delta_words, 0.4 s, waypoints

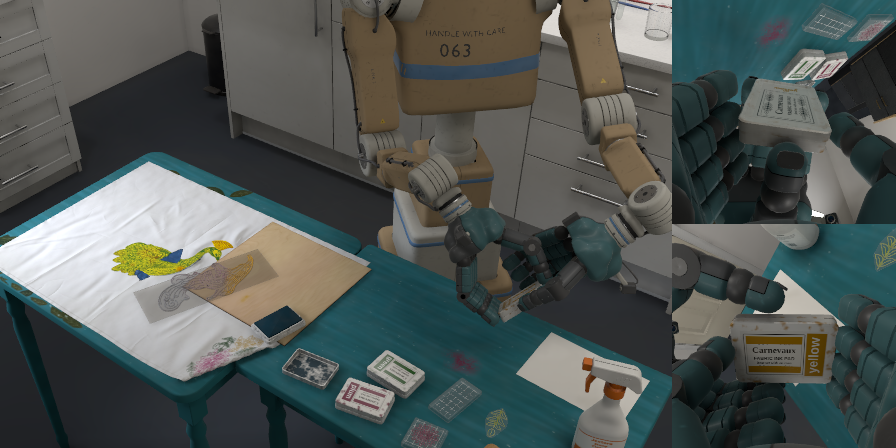R 329 976 1089, 58 63 -52, -76 64 -7, 89, tips 0 -59 180, 43 56 183, 14 56 183, -14 56 183, -43 56 183. L 351 966 1088, -77 64 -7, -16 -30 -94, 76, tips 0 53 180, 43 -49 183, 14 -49 183, -14 -49 183, -43 -49 183. Camera 1147, -1 60 80, 100 1 0

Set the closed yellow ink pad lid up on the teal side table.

R left 37 down 21 away 6 tipaway 1 cw 1 tipleft 2 close 15t500525497i500489499m500488499r500488499l500489499 L right 52 up 42 away 5 tipaway 0 open 1t500500500i500500500m500499500r500500500l500500500
